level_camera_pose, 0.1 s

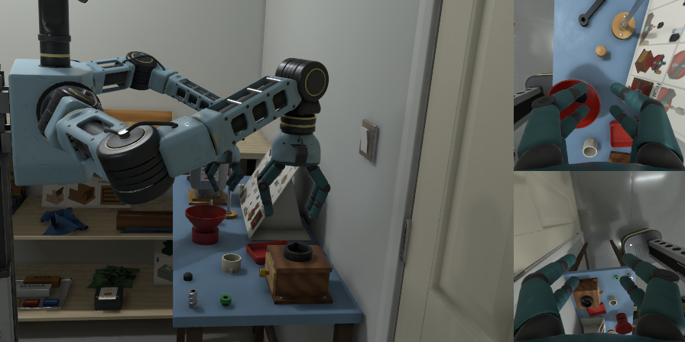R 79 314 923, 0 100 0, -100 0 -4, 62, tips 19 -39 131, 19 39 131, -19 38 131, -19 -39 131. L -73 494 1618, -4 99 14, 96 0 29, 30, tips 19 23 131, 19 -23 131, -19 -23 131, -19 23 131. Base. Camera 653, 2 27 96, 100 -6 0
R520579481500600500400500496062t500500500i500500500m500500500r500500500 L482623654496599514596500529030t500500500i500500500m500500500r500500500 B500500500

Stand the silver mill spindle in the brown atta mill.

R520579481500600500400500496061t500501500i500499500 L483620671499597522600500504030t500501499
